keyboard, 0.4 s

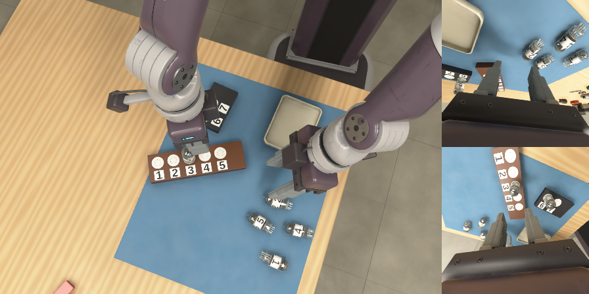R -42 630 202, 12 99 -8, -17 10 98, 35. L 96 694 144, -46 88 -12, 2 -13 -99, 50. Camera 756, 0 96 28, 100 1 0

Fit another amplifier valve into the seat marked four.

R> d36 r42 w13 k3 e15 l15 L> d40 r4 s61 k4 e8 l19 x11
